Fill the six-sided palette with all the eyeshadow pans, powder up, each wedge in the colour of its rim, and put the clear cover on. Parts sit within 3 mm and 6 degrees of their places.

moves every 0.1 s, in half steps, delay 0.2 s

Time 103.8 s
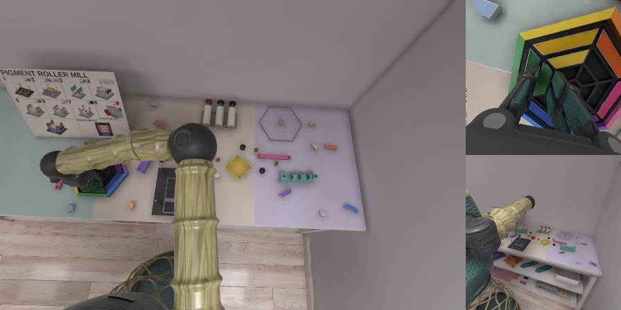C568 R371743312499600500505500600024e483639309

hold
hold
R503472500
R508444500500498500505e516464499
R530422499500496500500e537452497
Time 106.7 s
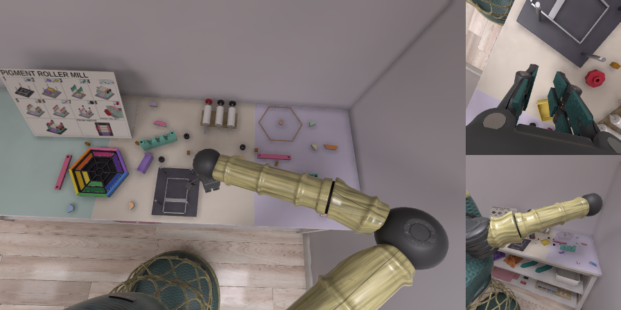C568 R496719306500600500473500596029e597621248

R609514496500492497500e546516415
R606512496499494499500e540516418
R606514496499494499500e539520417
R606514496501492499500e533520420
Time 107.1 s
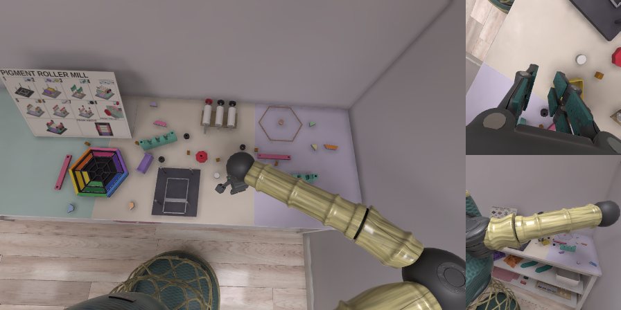C568 R520722305500600500468500595029e608626229

R605518495501492499500e527522425
R603518496501494499500e523520429
R600520496499494499500e517518441
R592522496499494499500e513518451
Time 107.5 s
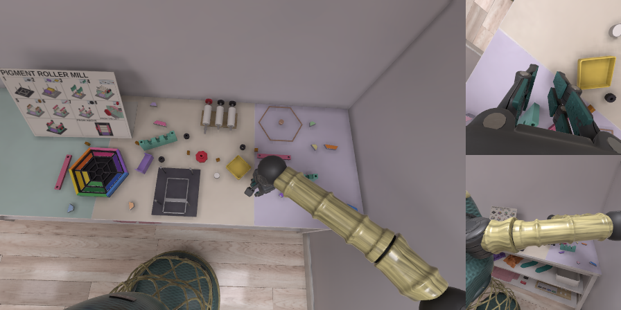C568 R543726304499600500463500593029e614630212

R579522498501494499500e512516455
R565524497501494499500e509514466
R552528499e504512482
R531532500500496497500
